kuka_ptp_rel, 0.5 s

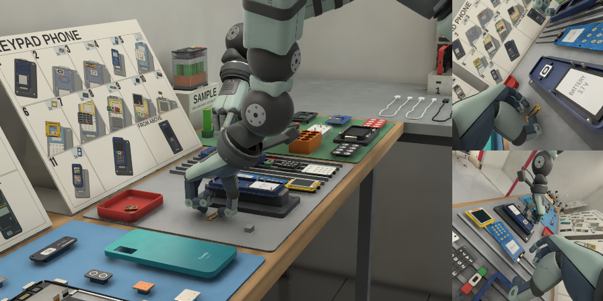R joints 107 24 55 76 30 -45 -106, 531 -74 54, -10 0 -99, -1 100 0, 35, tips 13 7 93, 13 72 94, 5 36 62, -8 33 55. L joints 128 9 22 124 23 31 0, 476 137 1, 2 1 -100, -100 8 -2, 9, tips 14 -24 90, 15 -55 92, 5 -36 63, -8 -34 56. Torso joints 619. Base. Camera 62 909 354, 43 -86 -28, -90 -44 -2

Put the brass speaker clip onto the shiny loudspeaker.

R: GRIP(35.1)
L: PTP_REL {A1 -0.44, A2 -0.15, A3 -0.03, A4 -0.12, A5 -0.02, A6 0.34, A7 0.07}
L: GRIP(9.1)
